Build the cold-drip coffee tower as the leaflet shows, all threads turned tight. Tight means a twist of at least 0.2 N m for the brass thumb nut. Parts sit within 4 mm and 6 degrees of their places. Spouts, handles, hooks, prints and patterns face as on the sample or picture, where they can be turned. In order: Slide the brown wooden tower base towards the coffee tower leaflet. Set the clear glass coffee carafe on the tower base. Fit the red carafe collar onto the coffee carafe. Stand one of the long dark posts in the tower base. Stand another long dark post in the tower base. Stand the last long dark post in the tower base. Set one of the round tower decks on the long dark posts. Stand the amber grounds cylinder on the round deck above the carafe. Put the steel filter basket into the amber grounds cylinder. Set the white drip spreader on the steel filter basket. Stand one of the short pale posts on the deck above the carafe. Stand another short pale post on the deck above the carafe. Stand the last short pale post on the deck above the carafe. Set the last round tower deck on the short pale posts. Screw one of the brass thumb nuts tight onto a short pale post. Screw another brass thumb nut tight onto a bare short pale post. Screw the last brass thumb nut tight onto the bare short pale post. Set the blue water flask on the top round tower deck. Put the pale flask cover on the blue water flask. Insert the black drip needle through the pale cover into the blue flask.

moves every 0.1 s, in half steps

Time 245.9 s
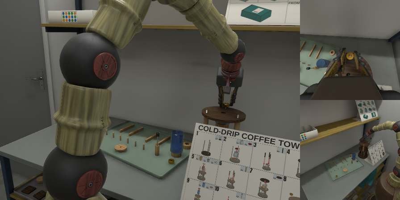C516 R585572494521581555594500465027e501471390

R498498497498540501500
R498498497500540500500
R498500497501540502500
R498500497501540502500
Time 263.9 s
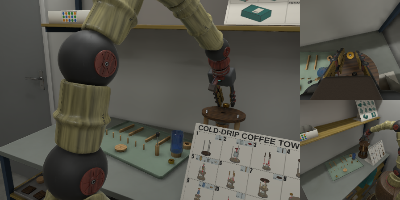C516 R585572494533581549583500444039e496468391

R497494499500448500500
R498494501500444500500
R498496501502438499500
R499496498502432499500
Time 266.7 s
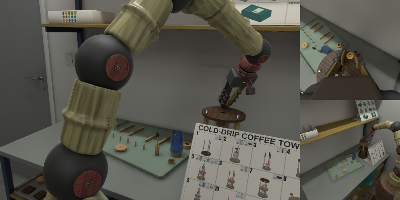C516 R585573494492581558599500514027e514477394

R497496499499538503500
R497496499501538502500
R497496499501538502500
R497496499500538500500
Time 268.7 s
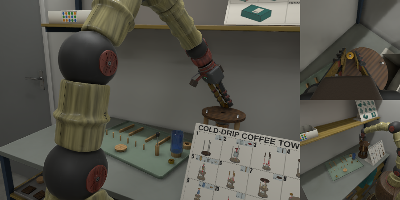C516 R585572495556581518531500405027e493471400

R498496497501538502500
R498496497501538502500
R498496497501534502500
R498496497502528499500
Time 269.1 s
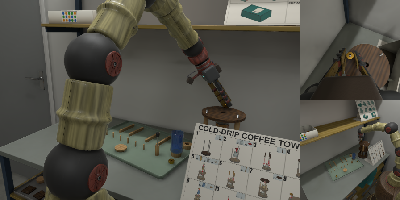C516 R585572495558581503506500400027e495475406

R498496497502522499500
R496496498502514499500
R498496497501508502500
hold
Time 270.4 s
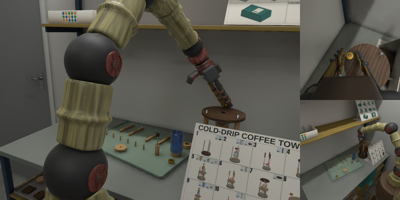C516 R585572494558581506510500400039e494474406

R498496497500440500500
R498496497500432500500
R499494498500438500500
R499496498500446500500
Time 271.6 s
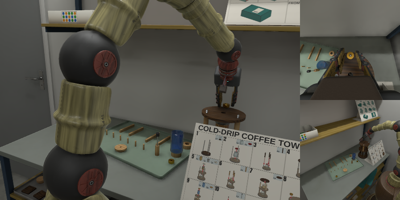C516 R585572494520581555594500466039e501470391

R500494500502430499500
R500496500502426499500
R499498498500426500500
R499498498499426498500
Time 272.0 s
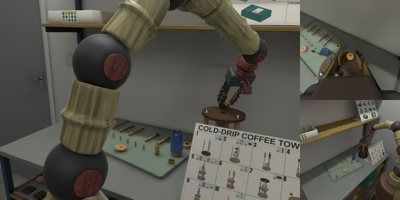C516 R585572494490581558599500516039e513477394

R499498496499428498500
R498498497502436499500
R498500497500446500500
R498498497500462500500
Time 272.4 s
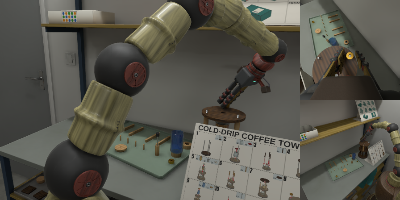C516 R586572494465581548581500559039e526487401

R496498498500478500500
R496496498502490499500
hold
hold
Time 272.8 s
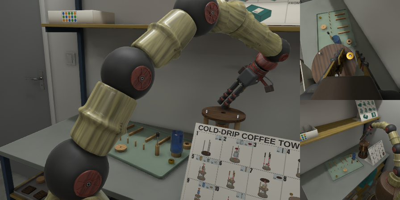C516 R586572494461581544574500567039e529490403

hold
hold
hold
R496496498500502500486
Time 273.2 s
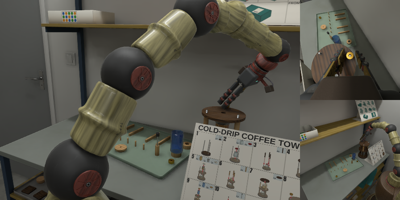C516 R586573494461581544574500567039e529490403

R496496498500504500500
R498496497500512500500
R498496497500522500500
R496494498500530500500
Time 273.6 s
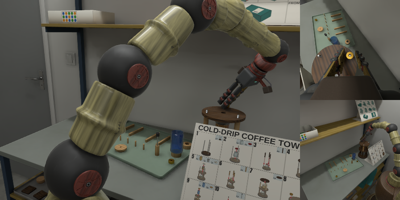C516 R586573494466581548581500558035e527487402

R496494498500536500500
R496496498500538500500
R497496499500538500496
R497496499500538500500
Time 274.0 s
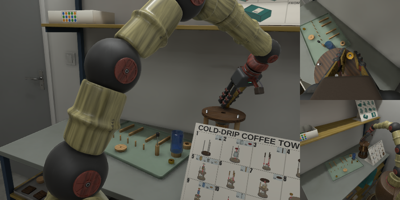C516 R586572494480581556594500534027e520481397

R497496499500538500500
R497496499500538500500
R497498499500538500500
R499498498501538502500
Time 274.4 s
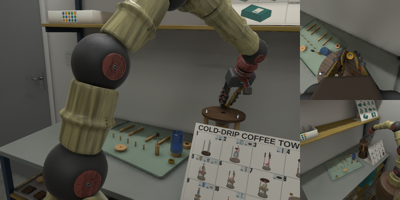C516 R585572494497581559600499507027e512476393

R499498498501538502500
R497498499499538503500
R497498499498538501500
R497498499500538500500
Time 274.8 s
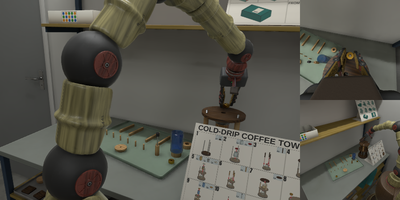C516 R585572494513581557598500479027e505472391

R499498498500538500500
R499498498501538502500
R499500498501538502500
R499500498501538502500
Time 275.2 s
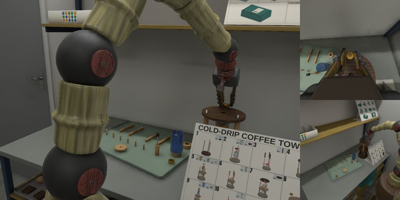C516 R585572494528581552588500452027e499470391

R499500498501538502500
R499500498501538502500
R499500498501538502500
R499500498499538503500
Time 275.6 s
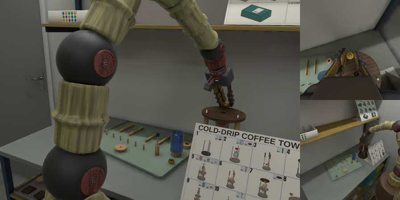C516 R585572494541581542572500430027e495469392

R499500498499538503500
R499498498501538502500
R498498497503538501500
R498498497501538502500
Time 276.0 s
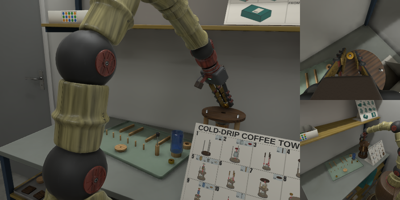C516 R585572494551581529550500413027e494470396

R499498498501538502500
R499498498501538502500
R498496497502540499500
R498496497502540499500
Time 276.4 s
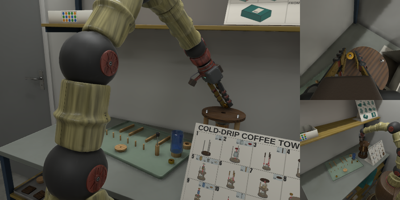C516 R585572495558581514524500403027e494472401

R498496497501538502500
R498496497501532502500
R498496497501528502500
R498496497502520499500
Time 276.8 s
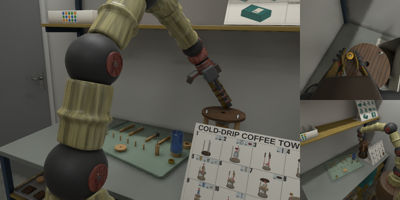C516 R585572495558581501501500400027e495476408

R498496497502514499500
hold
R498496497500504500500
hold
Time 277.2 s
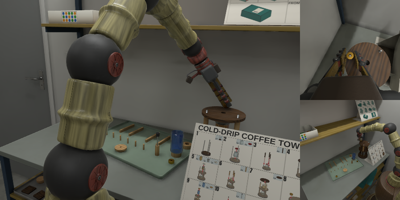C516 R585572495559581498496500400027e495476409

hold
R498496497500498500512
R498496497500496500500
R498496497500490500500
R498496497500482500500
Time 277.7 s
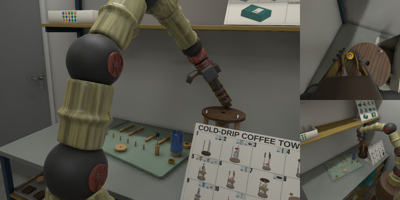C516 R585572495559581500500500400028e495476408

R498496497500468500500
R496496498500454500500
R498494497500440500500
R498496497500432500500
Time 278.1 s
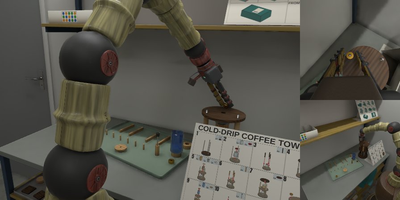C516 R584572494556581518530500405039e494472400

R499496498500438500500
R499496498500446500500
R498496501500452500500
R497498499500454500500
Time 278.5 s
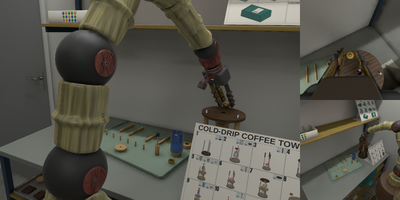C516 R585572494544581538565500424039e494469393

R499496498500456500500
R498494497502456499500
R499494498502452499500
R499494498500448500500
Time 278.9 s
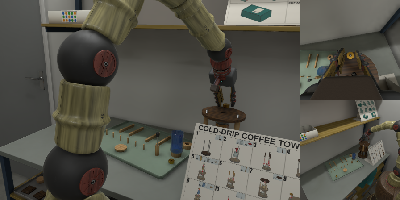C516 R585572494530581550586500448039e498469391

R497496499500444500500
R497496499502436499500
R497496499502430499500
R499496498501426497500
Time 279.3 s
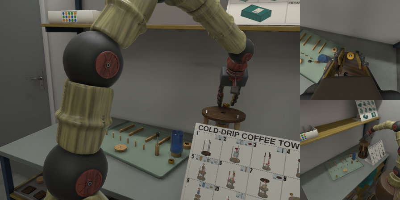C516 R585572494506581558599500490039e506473391

R502496499501426497500
R501498497500426500500
R501500497500428500500
R499498498500436500500
